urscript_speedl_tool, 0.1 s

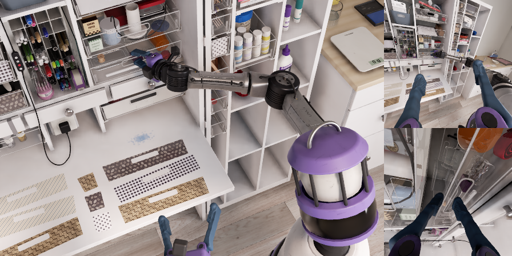R -214 1101 1192, -67 23 71, 16 97 -16, 21. L -31 874 472, 1 7 100, 92 -39 2, 100. Camera 1421, -2 78 63, 100 3 0

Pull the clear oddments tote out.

speedl(in_tool([0.014, -0.006, 0.039, 0.00, 0.00, 0.00]), a=5) # right
rq_move(202) # right
speedl(in_tool([0.000, 0.000, 0.000, 0.00, 0.00, 0.00]), a=5) # left
rq_move(0) # left
